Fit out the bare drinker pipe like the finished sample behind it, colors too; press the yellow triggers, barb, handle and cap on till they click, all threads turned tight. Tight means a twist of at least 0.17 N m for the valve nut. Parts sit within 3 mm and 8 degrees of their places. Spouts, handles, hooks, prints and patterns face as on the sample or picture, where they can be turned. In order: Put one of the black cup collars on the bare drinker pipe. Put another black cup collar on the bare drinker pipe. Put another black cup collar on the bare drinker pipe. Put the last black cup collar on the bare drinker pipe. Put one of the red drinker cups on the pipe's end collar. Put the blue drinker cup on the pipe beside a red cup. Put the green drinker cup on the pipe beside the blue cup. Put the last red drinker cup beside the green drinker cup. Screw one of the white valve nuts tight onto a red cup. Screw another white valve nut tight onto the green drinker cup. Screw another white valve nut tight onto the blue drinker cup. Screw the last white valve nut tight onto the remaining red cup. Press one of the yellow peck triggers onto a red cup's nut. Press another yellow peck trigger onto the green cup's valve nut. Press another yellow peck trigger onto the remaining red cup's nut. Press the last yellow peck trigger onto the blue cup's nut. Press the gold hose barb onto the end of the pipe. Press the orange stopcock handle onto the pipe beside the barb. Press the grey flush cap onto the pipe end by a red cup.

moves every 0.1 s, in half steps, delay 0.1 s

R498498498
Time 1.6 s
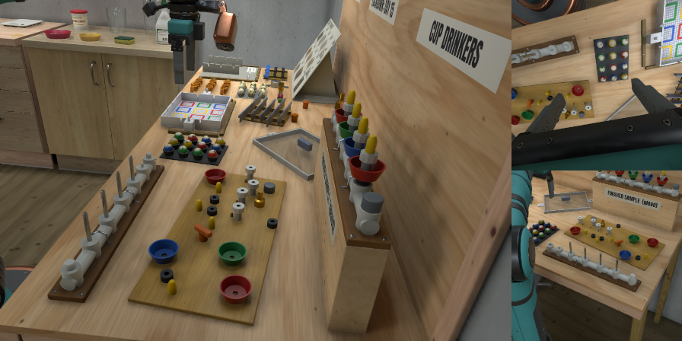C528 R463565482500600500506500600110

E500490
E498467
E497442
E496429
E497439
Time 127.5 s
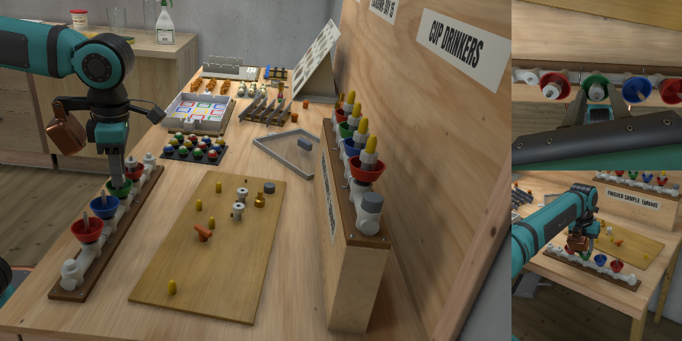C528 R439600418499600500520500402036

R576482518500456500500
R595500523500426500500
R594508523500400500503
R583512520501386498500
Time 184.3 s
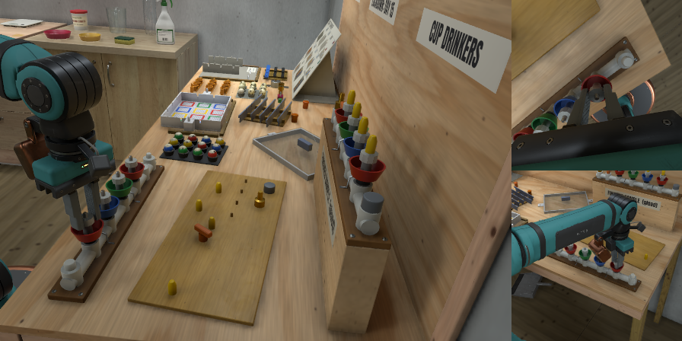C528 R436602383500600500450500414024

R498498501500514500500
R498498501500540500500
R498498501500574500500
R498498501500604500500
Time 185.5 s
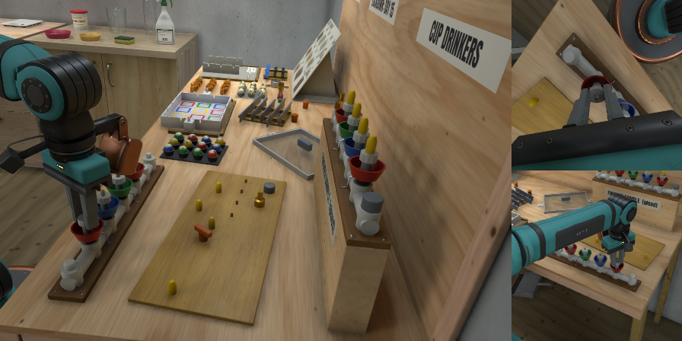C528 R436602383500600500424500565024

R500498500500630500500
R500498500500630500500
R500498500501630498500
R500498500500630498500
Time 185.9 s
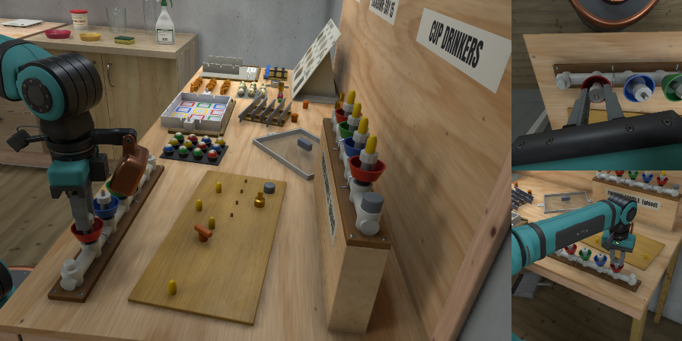C528 R436602383500600500497500600024

R500498500500630498500
R500498500499630498500
R500496500499630498500
R500496500499630498500
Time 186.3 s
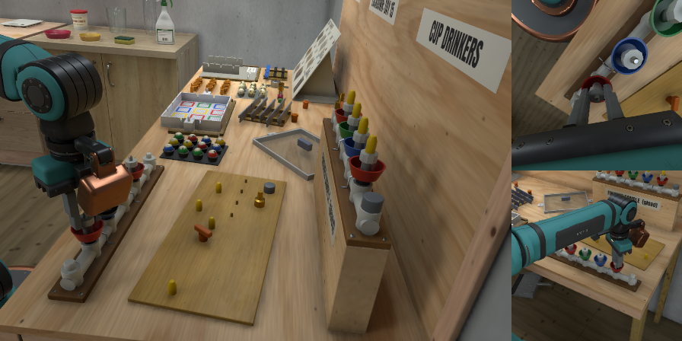C528 R436602383500600500572500569024

R500496500498630499500
R498496499498630499500
R498496500498630500500
R498496498498630500500
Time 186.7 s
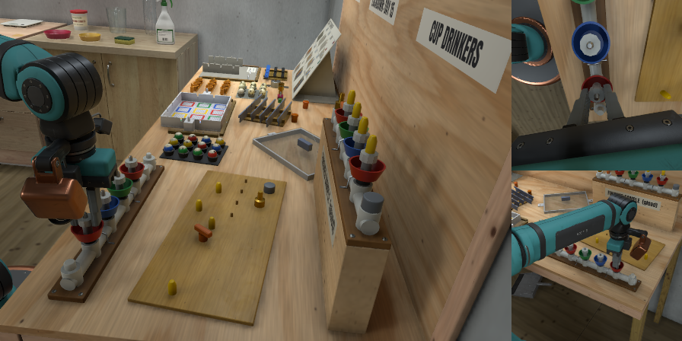C528 R436602383500600500600500493024

R500496498500630500500
R499496498500630500500
R499496498500630500500
R499496499500630500500
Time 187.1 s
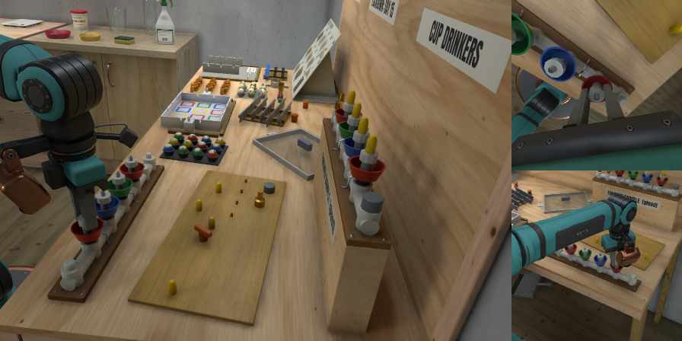C528 R436602383500600500562500422024

R498496499500620500500
R498496499500602500500
R498496500500572500500
R498496500500538500500
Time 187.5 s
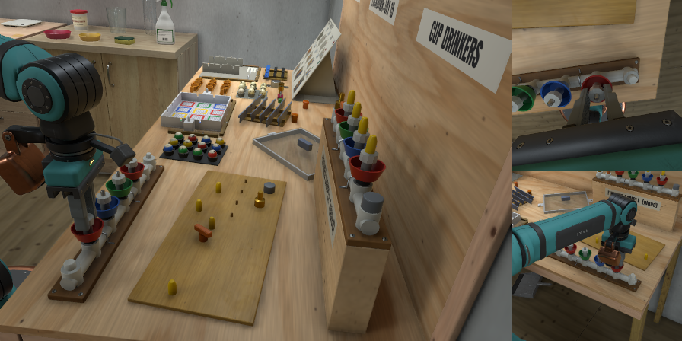C528 R436602383500600500495500400024

R498496500500514500500
hold
hold
R498496500500500500511
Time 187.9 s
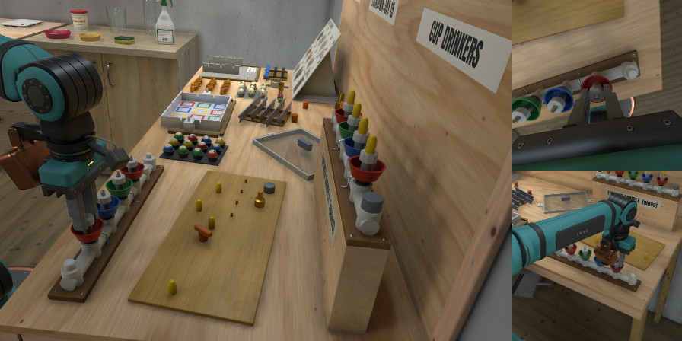C528 R436602383500600500484500401024

hold
hold
hold
R498498500500492500500
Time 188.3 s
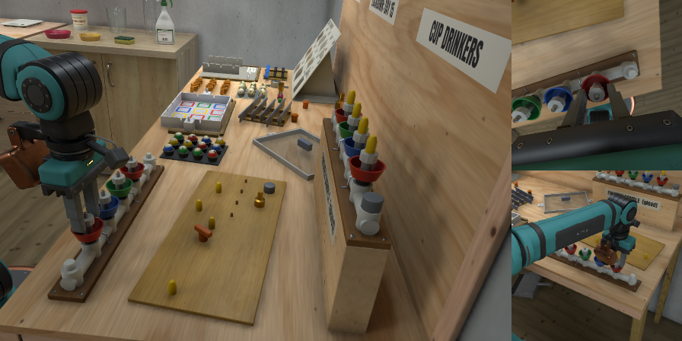C528 R436602383500600500484500401035

R498498500500460500500
R498498500500424500500
R498498500500400500500
R498498500500394500500
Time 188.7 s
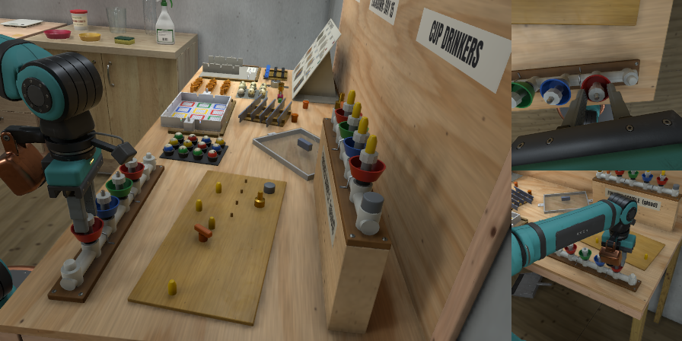C528 R436602383500600500514500401035

R498498500500392500500
R498498499500392500500
R497498501498392499500
R499498501499392499500
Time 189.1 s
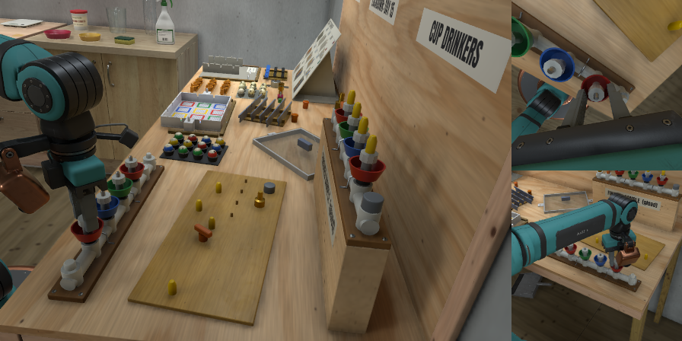C528 R436602383500600500574500433035

R498498501500390500500
R500498500500390500500
R498498501500392500500
R498498500500392498500
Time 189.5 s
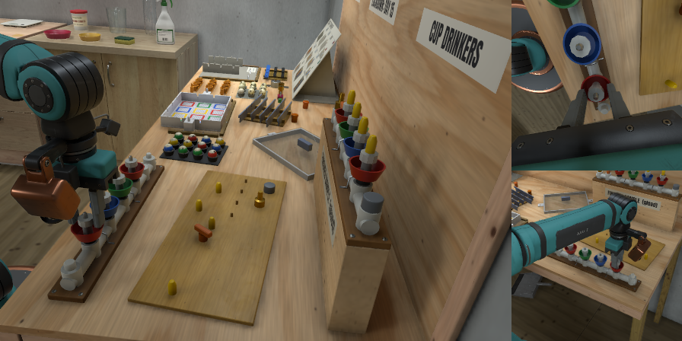C528 R436602383500600500600500496035

R498498500500392500500
R498498500500392500500
R497498501500392500500
R497498501501392498500
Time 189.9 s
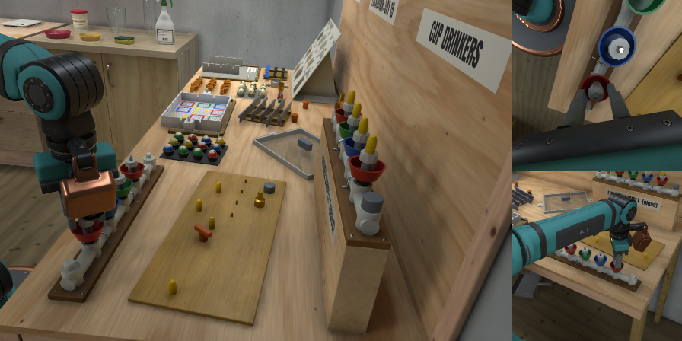C528 R436602383500600500579500561035

R497498500501392499500
R497498500500392500500
R498498501500390500500
R498498501500398500500
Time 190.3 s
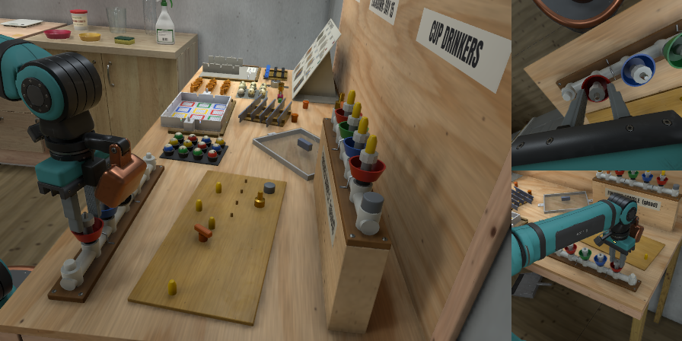C528 R436602383500600500522500598035

R500498500500430500500
hold
R498498500500492500500
R498498500500500500483
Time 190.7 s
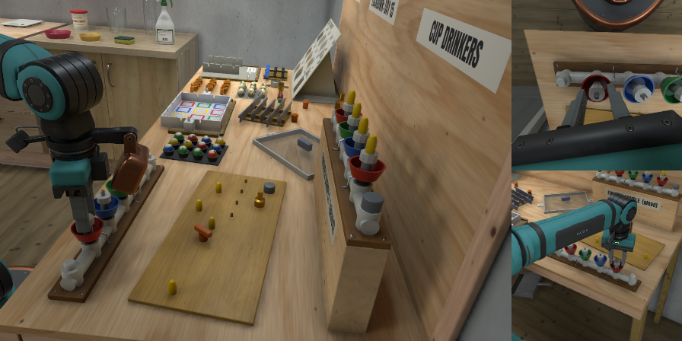C528 R436602383500600500482500598035

hold
hold
hold
R498498500500508500500
R498498500500544498494
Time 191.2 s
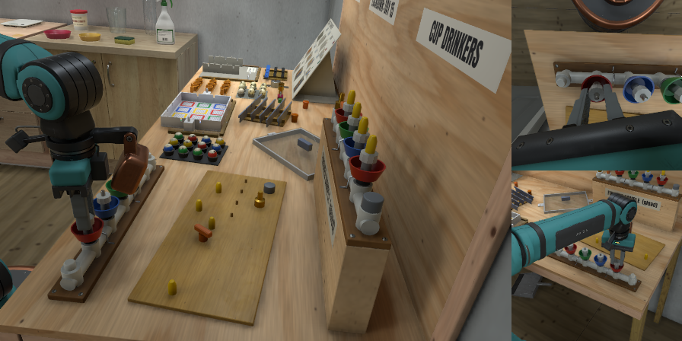C528 R436602383500600500482500598024

R498498500500588498500
R498498500500618500500
R498498500500626500500
R498498501500626500500
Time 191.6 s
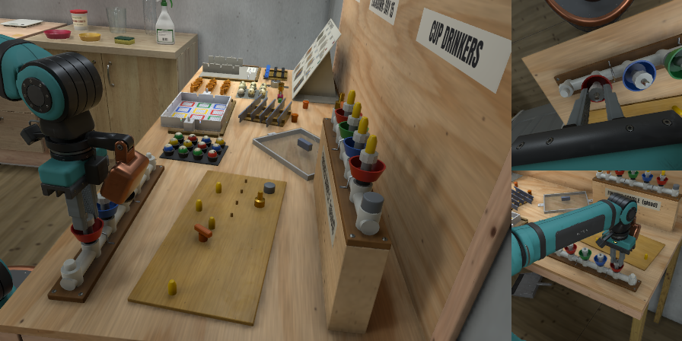C528 R436602383500600500527500596024

R498498501500626500500
R498498501500626500500
R500498500500628500500
R498498499500626500500
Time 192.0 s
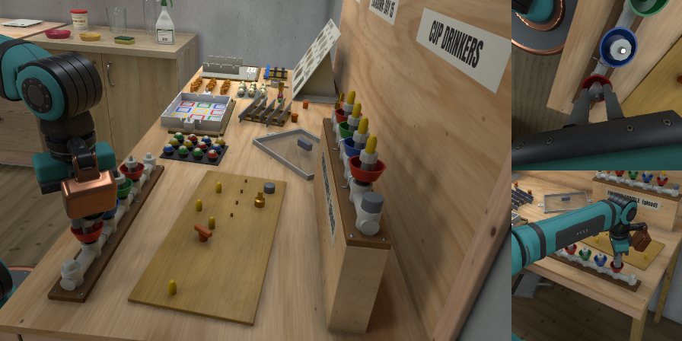C528 R436602383500600500588500547024

R498498499500622500500
R498498500500612500500
R498498500500602500500
R498498501500594500500
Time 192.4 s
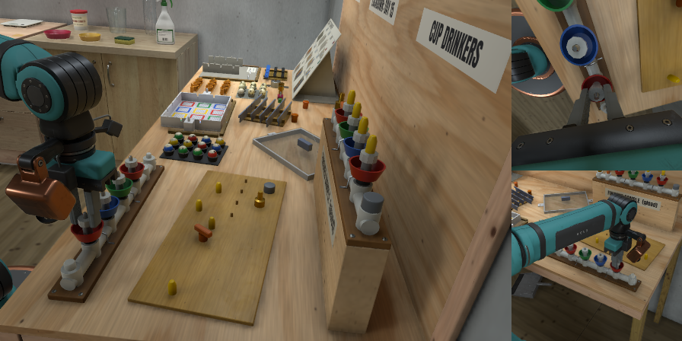C528 R436602383500600500596500472024

R500498500500592500500
R500498500500594500500
R500498500500596500500
R500498500500596500500
